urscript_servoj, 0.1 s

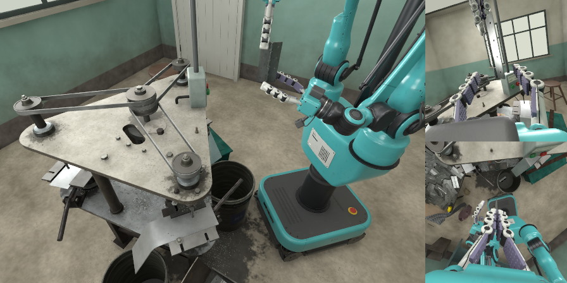R joints -24 13 65 0 90 52, 463 16 1207, 0 -1 -100, -46 -89 0, 1. L joints 7 1 159 109 53 -102, 433 37 1092, 69 -67 26, -69 -72 0, 78. Torso joints 32. Camera 774 647 1458, -18 -71 -68, -97 24 0
servoj([-0.4251, 0.2197, 1.1280, -0.0059, 1.5694, 0.9008]) # right
rq_move(253) # right
servoj([0.1304, 0.0231, 2.7732, 1.9022, 0.9258, -1.7771]) # left
rq_move(85) # left
set_torso([0.032])

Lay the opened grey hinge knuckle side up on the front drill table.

servoj([-0.4243, 0.2197, 1.1266, -0.0055, 1.5681, 0.4201]) # right
rq_move(255) # right
servoj([0.0617, 0.0244, 2.7680, 1.9189, 0.8615, -1.8056]) # left
